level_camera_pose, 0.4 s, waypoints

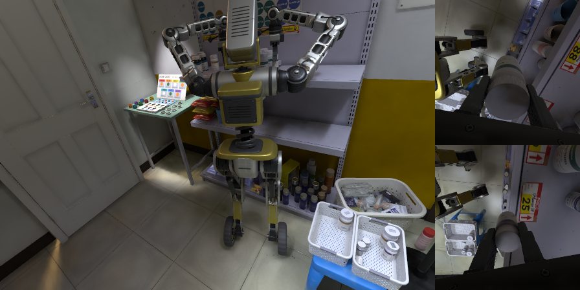R 282 249 1200, 1 100 0, 28 0 96, 31. L 22 246 1268, 0 100 0, 43 0 90, 51. Base. Camera 1448, -8 53 84, 99 15 0
R571562550501600500528500596031 L506562567500600500543500590051 B500500500

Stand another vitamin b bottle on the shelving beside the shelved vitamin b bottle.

R571562549501600500528499596000 L506561566500600500543500590042 B498500498
